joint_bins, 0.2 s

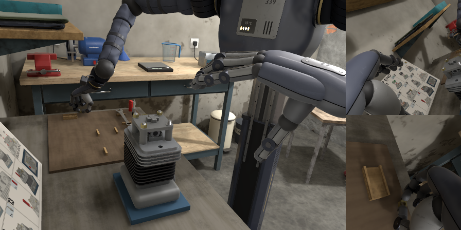R joints 56 84 -107 100 26 -54 126, 354 -582 872, 0 0 -100, 35 -94 0, 2, tips 17 34 106, 19 58 108, 7 44 65, -10 41 58, -21 40 53. L joints 52 36 -27 64 120 -87 -74, 594 196 1166, 3 -65 -76, -4 76 -65, 96, tips 15 12 123, 21 -106 124, 4 -107 125, -13 -107 121, -28 -103 103. Torso joints 837. Base. Camera 895 335 1286, -72 -58 -36, -65 76 7

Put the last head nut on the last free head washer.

131 133 132 141 124 124 118 0 128 128 128 128 128 128 128 128 128 128 128 128 128 128 128 128 128 128 127 128 128 128 255 128 128 128 128 128 128 128 128 128 128 128 128 128 128 128 128 128 128 128
